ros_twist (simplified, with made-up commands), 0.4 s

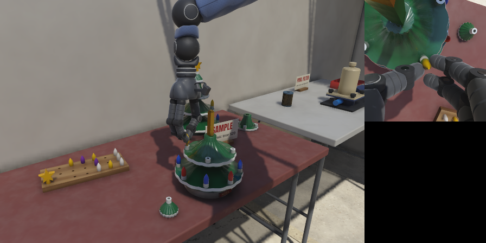R 565 -522 909, -5 19 -98, 43 89 15, 2, tips 0 -13 176, 15 15 178, -15 8 176. Base. Camera 337 239 1268, 28 -89 -37, -95 -30 0

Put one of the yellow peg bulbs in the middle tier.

twist: {linear: {x: 0.000, y: 0.001, z: -0.013}, angular: {x: 0.00, y: 0.00, z: 0.00}}
gripper: {position: 0.000}
thumb: {thumb_x: 0.000, thumb_y: 0.000, thumb_z: 0.000}
index: {index_x: 0.000, index_y: 0.000, index_z: 0.000}
middle: {middle_x: 0.000, middle_y: 0.000, middle_z: 0.000}
cmd_vel: {linear: {x: 0.000, y: 0.000}, angular: {z: 0.000}}
